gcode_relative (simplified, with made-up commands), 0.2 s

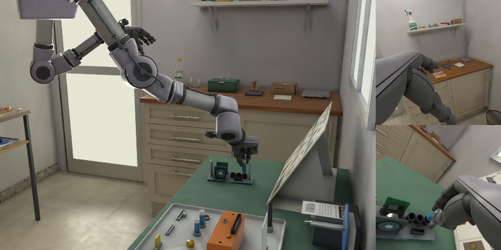R 584 -254 75, 20 13 -97, 82 51 24, 5, tips 15 36 124, 21 55 125, 5 58 125, -12 42 56, -28 39 51. L 438 332 452, 62 -12 -77, -64 -65 -41, 96, tips 15 13 123, 26 -106 124, 5 -107 125, -16 -106 122, -40 -102 103. Base. Camera -118 -1329 550, 40 88 -26, 91 -41 -1

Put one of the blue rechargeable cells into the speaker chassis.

T1 G91 G1 X0.6 Y-0.5 Z-2.5 A0.2 B-0.4 C0.0 S0.0
